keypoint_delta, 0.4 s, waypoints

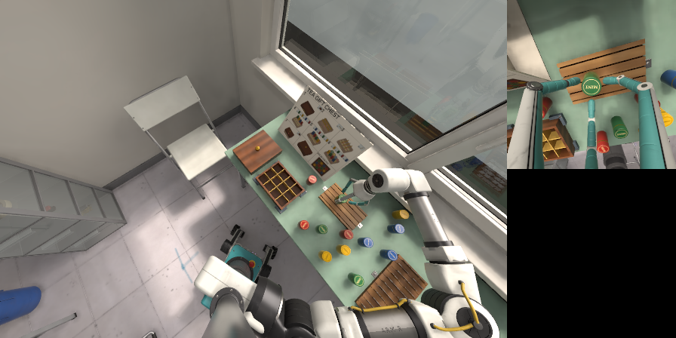R 439 828 166, -1 100 0, -14 0 -99, 52, tips 0 -32 200, 28 17 199, -28 17 199. Base. Camera 907, -1 93 36, 100 1 0

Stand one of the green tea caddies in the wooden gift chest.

R500517500500500495501500504t500501500i499499500m501499500 B500500500
